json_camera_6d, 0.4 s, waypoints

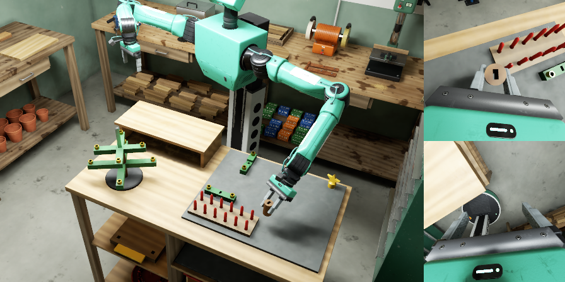R -404 -388 2080, -2 78 62, -68 -47 56, 110. L 218 261 1610, -54 81 20, -55 -53 64, 34. Base. Camera 1319, 2 -78 -62
{"right": {"position": [-0.404, -0.388, 2.080], "rotation": [-0.732, 0.413, -0.542, -0.681, -0.469, 0.562], "gripper": 0.110}, "left": {"position": [0.218, 0.261, 1.610], "rotation": [-0.629, -0.237, -0.740, -0.554, -0.531, 0.641], "gripper": 0.034}, "base": [0.000, 0.000, 0.000]}

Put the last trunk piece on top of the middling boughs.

{"right": {"position": [-0.404, -0.387, 2.079], "rotation": [-0.732, 0.412, -0.543, -0.681, -0.468, 0.563], "gripper": 0.110}, "left": {"position": [0.187, 0.180, 1.565], "rotation": [-0.644, -0.258, -0.721, -0.519, -0.545, 0.659], "gripper": 0.000}, "base": [0.000, 0.000, 0.000]}
